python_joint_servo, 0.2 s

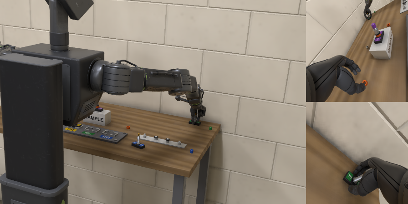R joints 81 31 -113 40 92 -30 23, 714 -331 877, 0 0 -100, 100 -8 0, 30, tips 13 18 105, 20 60 105, 5 61 105, -9 33 56, -18 32 50. L joints 96 66 -117 106 84 -32 5, 518 260 940, -1 -1 -100, -80 60 1, 30, tips 12 -18 104, 20 -61 106, 6 -61 106, -8 -34 55, -18 -33 50. Torso joints 762. Base. Camera -1072 -769 1567, 89 33 -31, 36 -93 5
right.servo_j([1.408, 0.537, -1.970, 0.703, 1.602, -0.531, 0.395])
right.gripper.move(0.030)
right.move_thumb(0.013, 0.018, 0.105)
right.move_index(0.020, 0.060, 0.105)
right.move_middle(0.005, 0.061, 0.105)
right.move_ring(-0.009, 0.033, 0.056)
right.move_little(-0.018, 0.032, 0.050)
left.servo_j([1.677, 1.151, -2.037, 1.844, 1.470, -0.564, 0.081])
left.gripper.move(0.030)
left.move_thumb(0.012, -0.018, 0.104)
left.move_index(0.020, -0.061, 0.106)
left.move_middle(0.006, -0.061, 0.106)
left.move_ring(-0.008, -0.034, 0.055)
left.move_little(-0.018, -0.033, 0.050)
torso.move(0.762)
base.move(0.000, 0.000, 0.000)

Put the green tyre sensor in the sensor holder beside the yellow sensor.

right.servo_j([1.407, 0.538, -1.970, 0.703, 1.602, -0.530, 0.394])
right.gripper.move(0.022)
right.move_thumb(0.013, 0.021, 0.105)
right.move_index(0.020, 0.055, 0.105)
right.move_middle(0.005, 0.056, 0.105)
left.servo_j([1.616, 1.086, -2.040, 1.754, 1.331, -0.511, 0.275])
